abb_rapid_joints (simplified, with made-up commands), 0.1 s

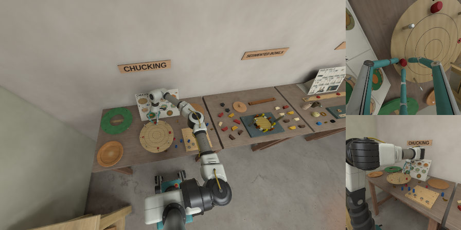R joints 89 8 -91 44 -76 92 81, 617 59 67, -25 15 -96, -67 68 29, 33, tips 0 -23 200, 20 12 200, -20 11 200. Torso joints 329. Base. Head -10 58. Camera 90 -17 1005, 52 -9 -85, -17 -98 0
MoveAbsJ [89.0,7.5,-91.1,44.1,-76.0,92.5,81.2], v10, fine, tool0;
g_MoveTo 32.8;
Set_thumb [0.0,-22.8,200.0];
Set_index [19.7,11.6,199.6];
Set_middle [-19.6,11.5,199.6];
Set_torso [328.9];
Set_base [0.0,0.0,0.0];
Set_head [-10.0,58.0];

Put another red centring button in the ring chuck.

MoveAbsJ [91.7,8.0,-90.0,44.8,-74.8,95.4,82.2], v150, fine, tool0;
g_MoveTo 43.8;
Set_thumb [0.0,-35.8,202.0];
Set_index [21.5,12.6,199.6];
Set_middle [-21.4,12.5,199.6];
Set_base [0.1,-0.1,0.0];
Set_head [-9.9,58.0];
